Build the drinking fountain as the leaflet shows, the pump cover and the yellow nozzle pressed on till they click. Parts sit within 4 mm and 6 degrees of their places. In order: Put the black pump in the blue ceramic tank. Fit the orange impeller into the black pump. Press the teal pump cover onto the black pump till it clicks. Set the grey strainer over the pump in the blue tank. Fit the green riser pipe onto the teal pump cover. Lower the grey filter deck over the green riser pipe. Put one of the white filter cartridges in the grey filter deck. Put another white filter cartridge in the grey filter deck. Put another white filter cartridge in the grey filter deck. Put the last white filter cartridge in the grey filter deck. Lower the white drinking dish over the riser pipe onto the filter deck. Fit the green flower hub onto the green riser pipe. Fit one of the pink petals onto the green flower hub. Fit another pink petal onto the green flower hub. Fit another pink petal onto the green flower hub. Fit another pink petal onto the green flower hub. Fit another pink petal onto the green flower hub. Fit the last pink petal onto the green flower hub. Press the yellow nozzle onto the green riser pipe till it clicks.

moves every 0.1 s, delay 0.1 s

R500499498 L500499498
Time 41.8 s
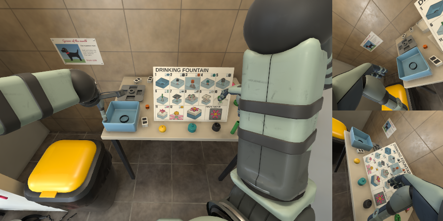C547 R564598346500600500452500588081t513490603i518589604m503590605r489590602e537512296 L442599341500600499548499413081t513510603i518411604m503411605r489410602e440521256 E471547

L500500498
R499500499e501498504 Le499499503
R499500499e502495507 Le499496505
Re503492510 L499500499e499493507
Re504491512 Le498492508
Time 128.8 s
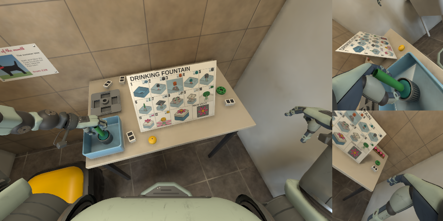C558 R613610302500600499502501600081t513489603i520589604m505590605r492534556e574515278 L426647318506600500413505452038t513486604i520435605m505436605r492466555e394540277 E500557

L501465499
L501469499
L500478499
L500488499
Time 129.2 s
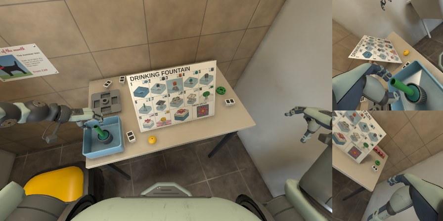C558 R613610302500600499502501600081t513489603i520589604m505590605r492534556e574515279 L426634318506600500413505452038t513486604i520435605m505436605r492466555e396530271 E500557

hold
hold
hold
L503498498500500502500
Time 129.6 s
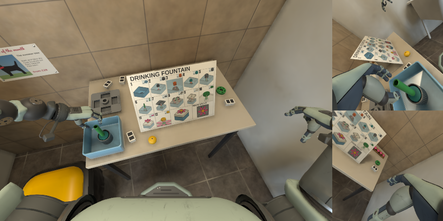C558 R613610302500600499502501600081t513489603i520589604m505590605r492534556e574515278 L426632318506600499413505452038t513486604i520435605m505436605r492466555e397528269 E500557

L504497496501500505500
L504497496501500505500
L504498496501500504500
L502499497501500503500
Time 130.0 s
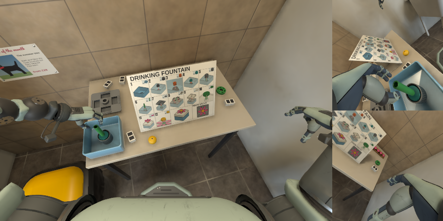C558 R613610302500600499502501600081t513489603i520589604m505590605r492534556e574515278 L427631317500600500412500452038t513486604i520435605m505436605r492466555e399525269 E500557

L500499499
hold
hold
Lt500498501i500502500m500502500
Lt500495501i500505500m500506500
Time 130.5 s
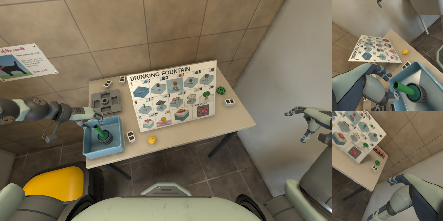C558 R613610302500600499502501600081t513489603i520589604m505590605r492534556e574515278 L428631317498600501412499452038t513486604i520435605m505436605r492466555e401524269 E500557

Lt500491500i500509500m500509500
Lt500489500i500511500m500511500
Lt500488500i500511500
Lt500496500i500505500m500506500
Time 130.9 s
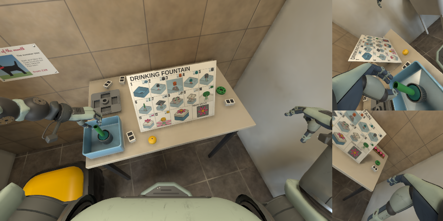C558 R613610302500600499502501600081t513489603i520589604m505590605r492534556e574515278 L428631317498600501412499452019t513477605i520445606m505446606r492466555e401524269 E500557

Lt500496500i500505500m500504500
Lt500496498i499503499m500503499
Lt501484494i498508497m499507496r500500499
Lt500499500i500501500m500501500r500500501
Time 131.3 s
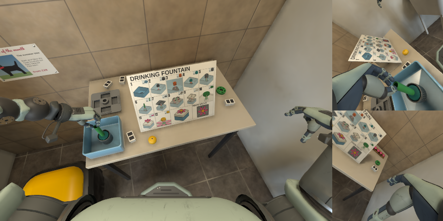C558 R613610302500600499502501600081t513489603i520589604m505590605r492534556e574515278 L428631317498600501412499452007t513470604i520451605m505451605r492466555e401524269 E500557

Lt500492498i499504499m500505499r500500499
Lt502486494i499508497m500508497r500500498
L500500499t499504502i500498501m500498501r500500501
L500503499r500500501
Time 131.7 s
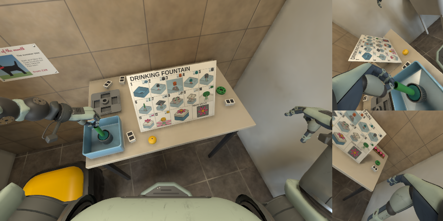C558 R613610302500600499502501600081t513489603i520589604m505590605r492534556e574515278 L428631317498600501412499452000t513461602i519455604m505457603r492466554e401524269 E500557

L500506499
L500506499
L498505500t500502500
L496507500m500498501
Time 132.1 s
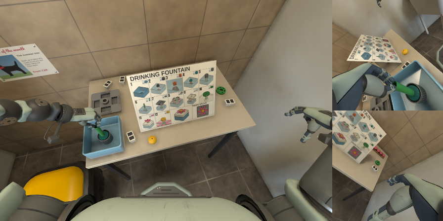C558 R613610302500600499502501600081t513489603i520589604m505590605r492534556e574515279 L428633317499600501412500452004t512468605i519451606m505453605r492466555e400525271 E500557

L496509499t501502500
L496510499t501502500m500497501
L496511499
L497512499t500503501m501497502
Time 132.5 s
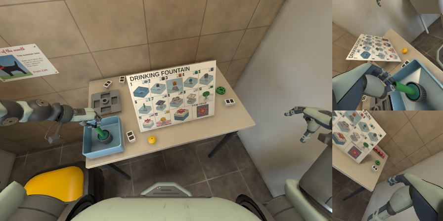C558 R613610302500600499502501600081t513489603i520589604m505590605r492534556e574515279 L427635318499600502412500452004t513469604i519451606m505453604r492466555e399527272 E500557

L497512498i501500500m501496503
hold
L497512497t501503501
Lm500494503
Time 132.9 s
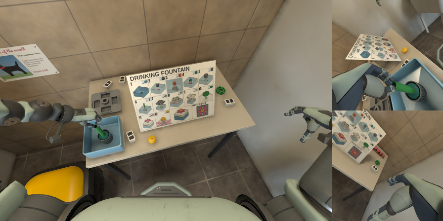C557 R613610303500600500502500600081t513489603i520589604m505590605r492534556e574515280 L426635319498600502412500452005t512470604i520451606m505454604r492466555e399528274 E500557

Lm500494504
Lt502503502m500493504
Lt503503502
L498509497t503505502i499497500m501489505
L499494499498499499500t503510501i499494500m501484504
L499480504498499498500t504515501i500491500m501478504
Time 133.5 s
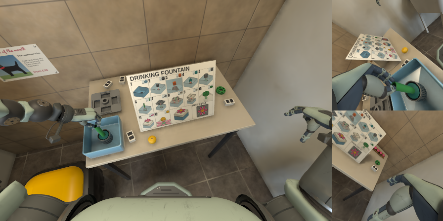C557 R613610303500600500502500600081t513489603i520589604m505590605r492534556e574515280 L427635319498600502412499452005t511469604i520451606m505454604r492466555e399528273 E500557

L496486521500495498500t501514500i500489500m500483500
L491502535500490499500t499510499i500489500m499493498
L488516543500488499500t498508499i500488500m499496498
L487522547500487500500t498509499i500489499m500495498
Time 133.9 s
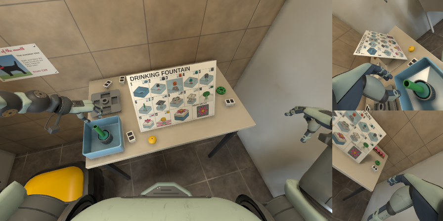C558 R613610302500600499502501600081t513489603i520589604m505590605r492534556e574515279 L425632327500600500416500445037t514485605i520439606m506432607r492466555e400528274 E500557

L486524548500487500500t499509500i500490500m500493499
L487524547501487500500i500493500
L487524546501487500500
L488523545501487500500
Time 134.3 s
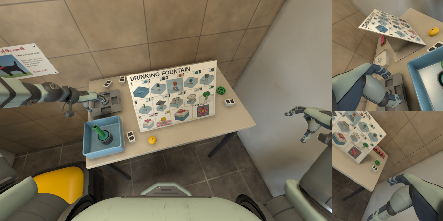C558 R613610302500600499502501600081t513489603i520589604m505590605r492534556e574515278 L420642348501600499429500430055t513495605i520427605m505426605r492466555e400542285 E500557

L489522543501488501500
L489521540501489501500
L492516531501491500500
L495511521501494500500
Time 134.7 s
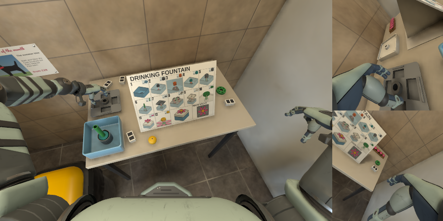C558 R613610302500600499502501600081t513489603i520589604m505590605r492534556e574515278 L414653367500600500443500418058t513496605i520425605m505426605r492466555e405558296 E500557

L498504511501497500500
hold
hold
hold
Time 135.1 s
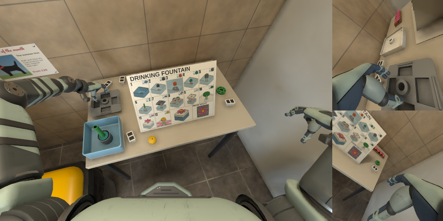C558 R613610302500600499502501600081t513489603i520589604m505590605r492534556e574515278 L413656374501600500448500415058t513496605i520425605m505426605r492466555e407565298 E500557

L500507499500500501500
L501514500499500502500
L502518500
L502519499499500501500
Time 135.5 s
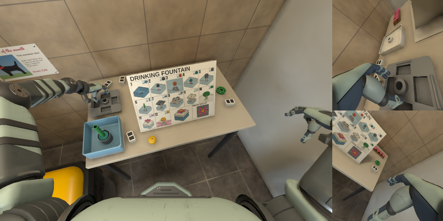C558 R613610302500600499502501600081t513489603i520589604m505590605r492534556e574515278 L413659374499600499448499415058t513496605i520425605m505426605r492466555e408567299 E500557

L501517498
L500513498
L500507499
hold
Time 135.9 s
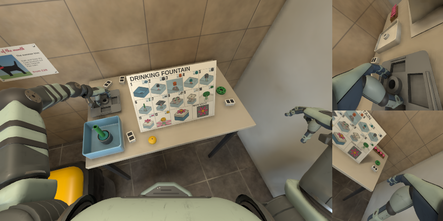C558 R613610302500600499502501600081t513489603i520589604m505590605r492534556e574515278 L413667374498600498448498415058t513496605i520425605m505426605r492466555e409574300 E500557

hold
hold
Lt500498500i500503500m500504500
Lt500494500i500506500m500507500
Lt500491500i500510500m500510500
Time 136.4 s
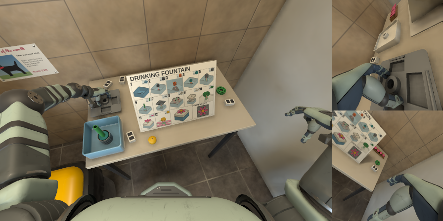C558 R613610302500600499502501600081t513489603i520589604m505590605r492534556e574515278 L413667374498600498448498415056t513495605i520427605m505427605r492466555e409574300 E500557

Lt500489500i500511500m500511500
Lt500491500i500505500m500505500
Lt500497500i500505500m500504500
Lt500501500i500501500m500501500
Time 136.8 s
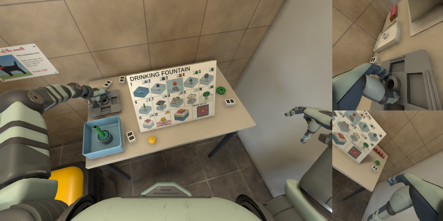C558 R613610302500600499502501600081t513489603i520589604m505590605r492534556e574515278 L413667374498600498448498415036t513486605i520437606m505438605r492466555e409574300 E500557

Lt501492498i499506499m500505499r500500499
Lt501481495i499510498m500509497r500500497
Lt502474493i499513497m500511496
L500492499t502476493
L500481499t501479495i499513497m500511497r500500498
L500467499501500500500t501484497i499511498m500509498r500500498
L501455497501501499500r500500498
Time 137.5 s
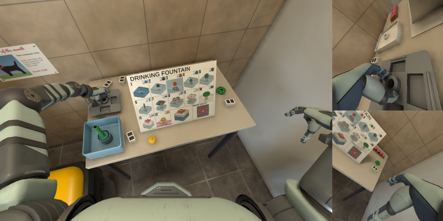C558 R613610302500600499502501600081t513489603i520589604m505590605r492534556e575515278 L413664374498600498448498415032t513483604i520438605m506439605r492466552e409571300 E500557

L502448494501504499500i498510498m499508498r500500498
L505447488500508499500t502486497i499508498m499506498r500500498e492461485
L507454482500513500500t502489498i499506499m499504499r500499498
L509466478500517500500t502491499i499505499m500503499r500499498
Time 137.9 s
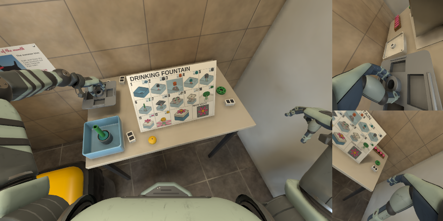C558 R613610302500600499502501600081t513489603i520589604m505590605r492534556e574515278 L414643371500600500443499418033t512485605i520439605m505440605r492466550e406554295 E500557

L510476477500519500500
L511480477500519500500t501488498i499507499m500505499r500499499
L511482476500519500500t501485497i499508499m500506498
L511483476499519500500t501484497
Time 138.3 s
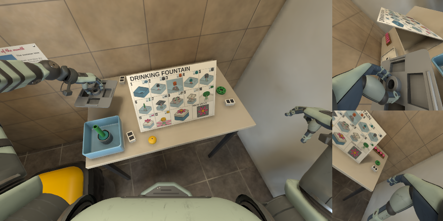C558 R613610302500600499502501600081t513489603i520589604m505590605r492534556e574515278 L418631362499600501423500437034t513485605i520438605m505440605r492465548e404543289 E500557

L510482476499519500500
L510482476500519500500t501487497
L511483475500519500500t500488498i499507499m500505499
L511483476500519500500t500489498m500504499
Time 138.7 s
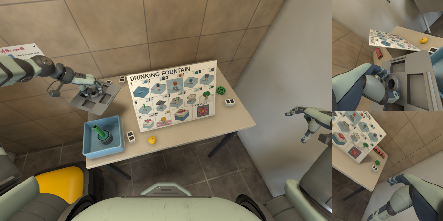C558 R613610302500600499502501600081t513489603i520589604m505590605r492534556e574515278 L423624352500600500408500462033t513485605i520438606m505440605r492464547e405536286 E500557

L511482476500519500500i500506499
L510482476499519500500t501490499
L510483476499519500500t501491499
L511483476500519500500t501492499i499505499m500503499
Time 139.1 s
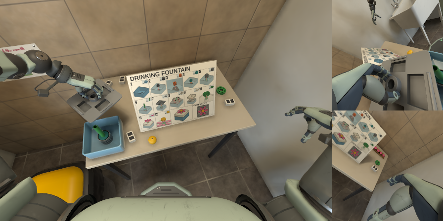C558 R613610302500600499502501600081t513489603i520589604m505590605r492534556e574515278 L427616341500600501400500490033t512485604i520438606m505440605r492464547e407530283 E500557

L511482476500519500500t501492499
L510482476499519500500t501493499i499504499
L510483476499519500500t501492499
L511484475500519500500t501490499i499505499m500504499
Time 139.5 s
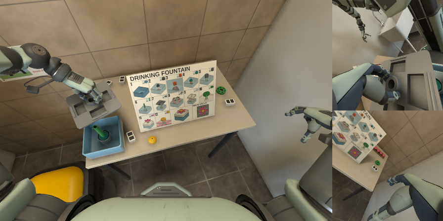C558 R613610302500600499502501600081t513489603i520589604m505590605r492534556e574515278 L431609331500600500402500520034t513485605i520438606m505440605r492464547e412523280 E500557

L511493476500518500500t501488498i499507499m500505499
L510509477500517500500t501487497m500505498
L507525482500514500500
L504538491500508500500t501489498
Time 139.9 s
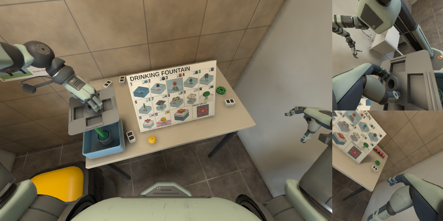C558 R613610302500600499502501600081t513489603i520589604m505590605r492534556e574515278 L436607321500600501411500546033t513485605i520438606m505440605r492464547e419518279 E500557

L501540497500503500500
L499532498t501485497i499509498m500507498
L499519498t501484497
L500507498i499509498
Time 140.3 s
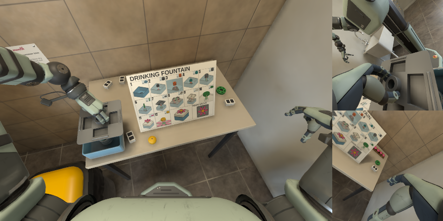C558 R613610302500600499502501600081t513489603i520589604m505590605r492534556e574515278 L437623318501600500415500552033t513485604i520438606m505440605r492464547e423524287 E500557

hold
hold
hold
L491501498t501485497i499508498m500506498
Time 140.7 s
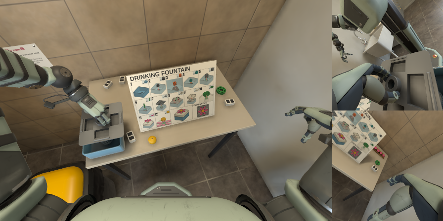C558 R613610302500600499502501600081t513489603i520589604m505590605r492534556e574515278 L437625319500600500415500552033t513485604i520439606m505440605r492464547e423525289 E500557

L482503496499499501500
L479503494499498501500
L480504494500498501500
L486505496t501483497i499509498m500507498
